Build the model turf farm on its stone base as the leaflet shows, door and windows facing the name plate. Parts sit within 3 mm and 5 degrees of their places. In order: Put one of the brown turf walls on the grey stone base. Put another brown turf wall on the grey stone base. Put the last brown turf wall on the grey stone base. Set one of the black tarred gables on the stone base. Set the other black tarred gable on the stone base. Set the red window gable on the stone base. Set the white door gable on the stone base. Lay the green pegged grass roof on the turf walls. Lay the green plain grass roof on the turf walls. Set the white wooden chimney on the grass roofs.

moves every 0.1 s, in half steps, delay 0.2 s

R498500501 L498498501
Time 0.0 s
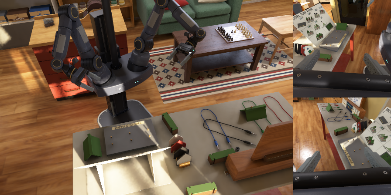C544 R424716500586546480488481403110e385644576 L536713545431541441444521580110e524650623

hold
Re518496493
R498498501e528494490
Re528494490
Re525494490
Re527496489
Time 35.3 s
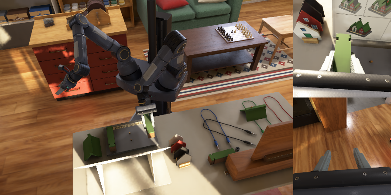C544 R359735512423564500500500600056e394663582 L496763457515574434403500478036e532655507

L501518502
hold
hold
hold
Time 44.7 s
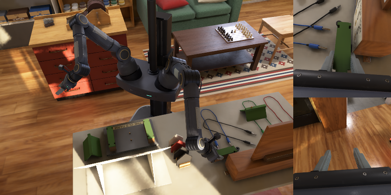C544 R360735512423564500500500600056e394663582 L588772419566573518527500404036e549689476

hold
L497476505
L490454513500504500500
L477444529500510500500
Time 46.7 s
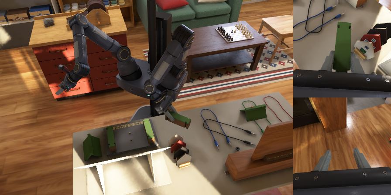C544 R359735513423564500500500600056e394663582 L531755470557573463446500416036e542651513

L398498497500536500500
L396498486500536500500
L396500479500538500500
L395502474498538501500
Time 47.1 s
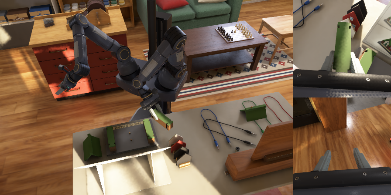C544 R359735513423564500500500600056e394663582 L508755470546573449425501434036e532652512

L396506473500536503500
L398514475501536502500
L403524475500534500500
L418534478498530501500
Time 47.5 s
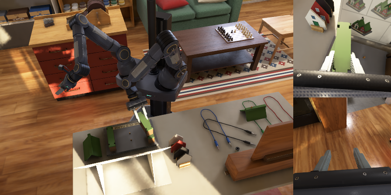C544 R359735513423564500500500600056e394663582 L484756464529573439410500457036e522656509

L439542485498522501500
L465542492498512501500
L485538497498506501500
L497520500
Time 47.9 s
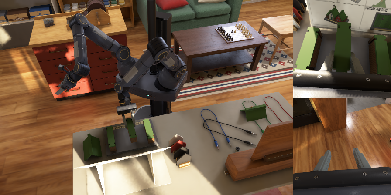C544 R359735513423564500500500600056e394663582 L468765460517573434403501476036e511662505

L503506500500502500500
hold
hold
hold
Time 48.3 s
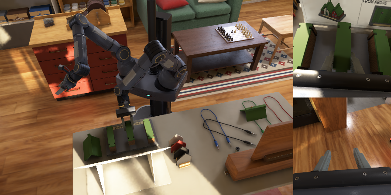C544 R359735513423564500500500600056e394663582 L467769460515573434402500478036e507665503

hold
L503498500
L504498499
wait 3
L501500502
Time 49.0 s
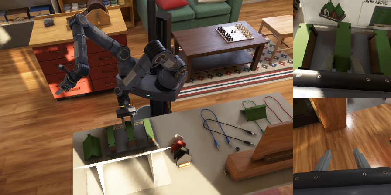C544 R359735513423564500500500600056e394663582 L467769460515573434402500478036e508665503

L501502502
L501506502
L501508502
L501508502
L501508502
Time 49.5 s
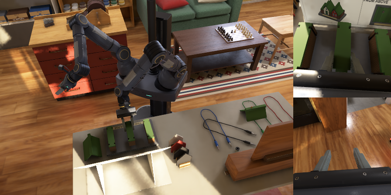C544 R359735513423564500500500600056e394663582 L467770460515573434402500478036e507666503

L501510502
L501510502
L501510502
L503508500
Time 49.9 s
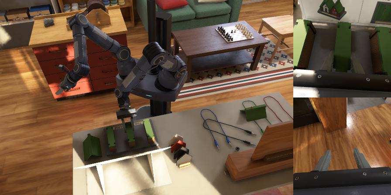C544 R359735513423564500500500600056e394663582 L467773460515573434402500478036e506667502

L503506500
hold
hold
L503498500
hold
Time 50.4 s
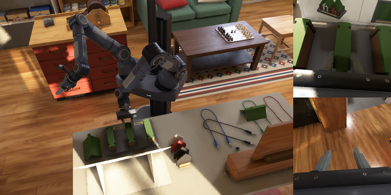C544 R359735513423564500500500600056e394663582 L467774460515573433402500478036e505668501

hold
L501498502
L501498502500500500520
L501500502
hold
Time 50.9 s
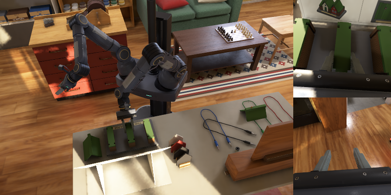C544 R359735513423564500500500600056e394663582 L467774460515573433402500478036e505668502

hold
hold
L503488503
L502474509
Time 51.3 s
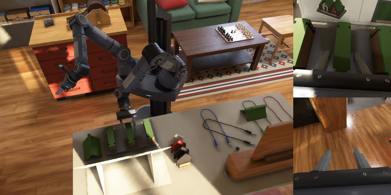C544 R359735513423564500500500600056e394663582 L467774460515573434402500478056e505668502

L500458513
L500442510501500502500
L502428506
L503418500
